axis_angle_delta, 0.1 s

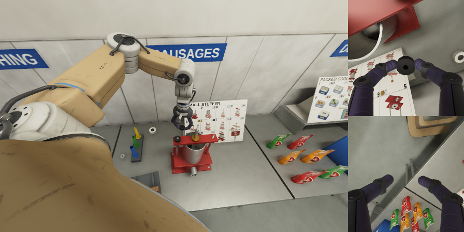R 292 -301 401, 0 0 -100, 17 99 0, 40, tips 0 -29 146, 0 28 146. L 407 278 245, -1 -1 -100, -42 91 -1, 25, tips 0 21 146, 0 -21 146. Base. Head 40 45. Camera 78 52 731, 53 46 -71, 65 -76 0

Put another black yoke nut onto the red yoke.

right position: 0.0 0.0 0.0; gripper: 4.0; thumb: 0.0 0.0 0.0; index: 0.0 0.0 0.0
left position: 1.4 -3.6 3.7; rotation: 0.00 0.01 1.00 7.5; gripper: 1.0; thumb: 0.0 -1.2 -0.4; index: 0.0 1.9 -0.6
base: 0.0 0.0 0.0
head: 0.0 0.1
